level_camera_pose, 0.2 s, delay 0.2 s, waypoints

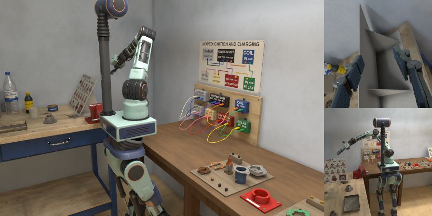R -432 212 1959, -70 53 49, 72 48 51, 60. Base. Camera 599, 0 25 97, 100 0 0
R392553740430553549572548551060 B500500500

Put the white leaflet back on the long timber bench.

R378552746432549555574548547060
